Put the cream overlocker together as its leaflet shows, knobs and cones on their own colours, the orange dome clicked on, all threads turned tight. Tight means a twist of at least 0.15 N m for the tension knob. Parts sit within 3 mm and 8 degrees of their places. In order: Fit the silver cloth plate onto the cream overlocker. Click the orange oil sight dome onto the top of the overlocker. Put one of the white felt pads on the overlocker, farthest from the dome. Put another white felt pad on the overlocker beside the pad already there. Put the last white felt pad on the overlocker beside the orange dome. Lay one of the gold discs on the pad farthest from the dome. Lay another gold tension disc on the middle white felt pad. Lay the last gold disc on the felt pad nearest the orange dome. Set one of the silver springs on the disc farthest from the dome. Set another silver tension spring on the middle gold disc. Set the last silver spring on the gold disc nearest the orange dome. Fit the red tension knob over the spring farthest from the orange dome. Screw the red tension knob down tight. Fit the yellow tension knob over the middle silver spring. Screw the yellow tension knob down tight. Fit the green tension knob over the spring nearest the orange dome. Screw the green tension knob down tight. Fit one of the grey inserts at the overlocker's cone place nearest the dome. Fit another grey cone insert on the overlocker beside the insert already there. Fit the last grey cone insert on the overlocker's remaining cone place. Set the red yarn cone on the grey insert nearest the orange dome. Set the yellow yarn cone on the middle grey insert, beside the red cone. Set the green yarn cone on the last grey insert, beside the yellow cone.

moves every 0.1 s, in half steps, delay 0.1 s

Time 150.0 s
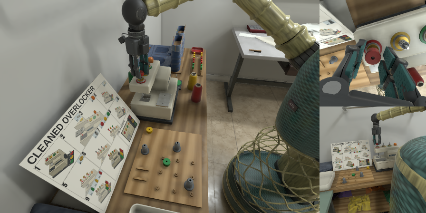C541 R475590412500600500552500585036e574520480

R500500500500388500500e487536525
R500500500500392500500
R500502500500408500500e490530518
R500500497500430500500
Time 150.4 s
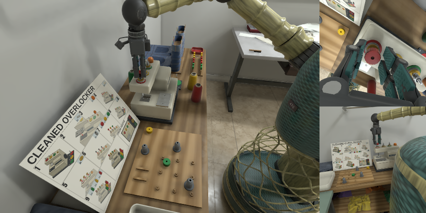C541 R475590412500600500475500597036e572527484

R501500498498460499500
hold
hold
hold
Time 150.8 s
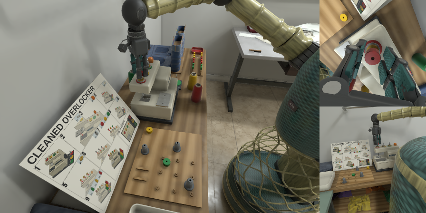C541 R476591412500600500452500588036e571528485

R500498497502500501485
hold
R500500500500500500500
hold
